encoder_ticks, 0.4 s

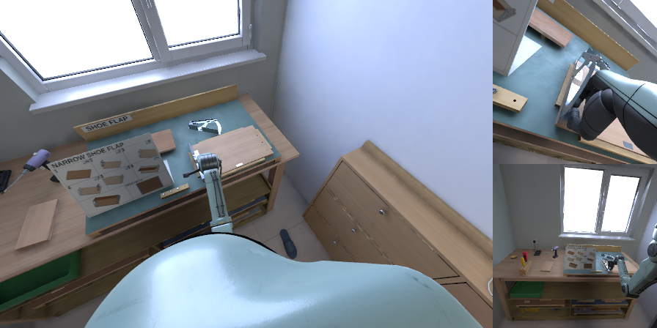R joints 11 13 96 4 -72 -2, 665 -76 67, 1 5 -100, 99 -14 1, 0, tips 23 44 129, 25 65 131, 8 53 80, -13 50 70. Torso joints 752. Base. Head -26 54. Camera 96 -32 863, 53 -26 -80, -44 -90 0
2174,2201,3135,2097,1232,2027,0,23,44,129,25,65,131,8,53,80,-13,50,70,752,0,0,2048,1751,2658

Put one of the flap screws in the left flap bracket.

2173,2200,3135,2097,1233,2027,0,22,47,128,26,62,129,8,53,79,-13,51,70,752,0,0,2048,1751,2658
